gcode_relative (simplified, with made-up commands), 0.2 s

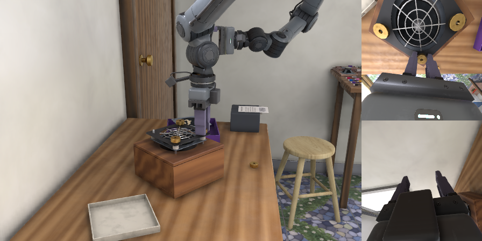R 505 -100 345, 95 33 0, 0 0 -100, 70. L 416 272 152, 0 0 -100, -11 -99 0, 25. Base. Camera 219 1211 508, 25 -91 -33, -97 -26 -2

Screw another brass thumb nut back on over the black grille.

T2 G91 G1 X0.0 Y-0.4 Z-0.3 A0.0 B0.0 C-23.9 S0.2
